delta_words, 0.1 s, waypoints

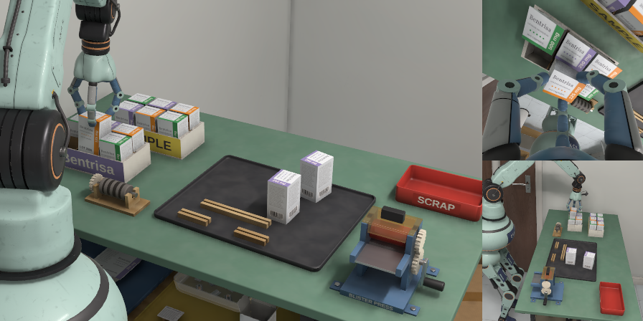R -328 706 1498, -11 99 -3, 89 8 -45, 49, tips 0 -32 146, 29 16 146, -28 16 146. Base. Camera 843, 0 48 88, 100 0 0

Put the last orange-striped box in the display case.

R left 7 down 13 near 2 tipaway 1 tipright 3 close 15t500507498i490496497m509495497 B499500500
